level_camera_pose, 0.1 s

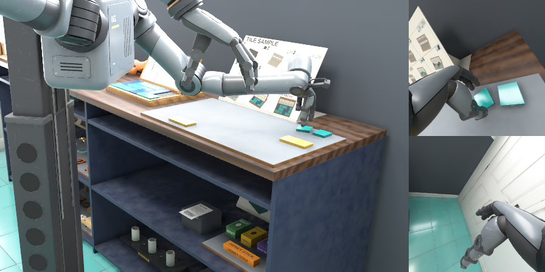R 31 196 878, 0 100 -1, 99 0 -13, 96, tips 17 -13 122, 29 106 123, 6 107 125, -18 107 121. L 360 477 1582, -1 100 -1, -39 -1 -92, 54, tips 17 -12 124, 27 -82 125, 6 -82 125, -13 -40 67. Base. Camera 528, 1 33 95, 100 -3 0
R508549470500600499599500487096t500500500i500500500m500500500r500500500 L590619645499600499461499408054t500500500i500500500m500500500r500500500 B500500500

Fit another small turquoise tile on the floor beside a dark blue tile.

L590620646500600499461499408054i500499500r500500499
